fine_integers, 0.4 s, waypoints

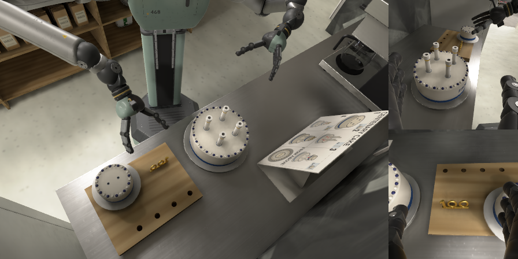R 566 -137 192, 71 38 -60, 48 -88 1, 126, tips 0 -73 145, 23 72 147, 0 72 147, -23 72 147. L 368 285 283, 61 -74 -29, -77 -64 0, 126, tips 0 76 145, 23 -74 147, 0 -74 147, -23 -74 147. Camera 940 -121 932, -45 17 -88, 18 98 10
56623,-13739,19230,-25479,-6626,-12815,12610,0,-7281,14523,2303,7224,14669,0,7223,14687,-2303,7153,14669,36829,28458,28333,19755,-9279,14622,12610,0,7575,14485,2303,-7410,14652,0,-7410,14652,-2303,-7410,14652

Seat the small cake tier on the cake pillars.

61860,-28919,15729,-25978,-5701,-12810,12610,0,-7356,14524,2303,7155,14686,0,7211,14700,-2303,7159,14682,36850,28391,28342,19758,-9283,14631,12610,0,7576,14485,2303,-7410,14652,0,-7410,14652,-2303,-7410,14652
